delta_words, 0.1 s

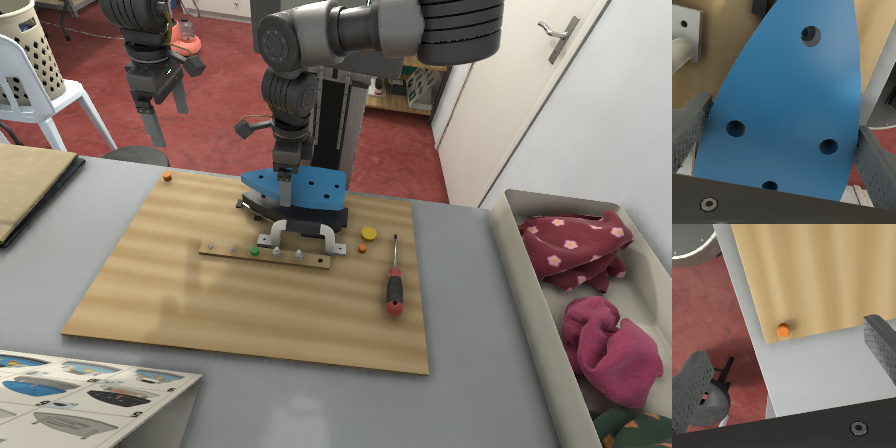R -287 403 586, 0 100 0, -6 0 -100, 110. L -45 485 529, 0 100 0, 7 0 100, 100. Camera 1367, 8 75 65, 99 -11 0

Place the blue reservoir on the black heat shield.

R right 0 tipaway 0 L right 1 down 4 tipaway 0 close 13
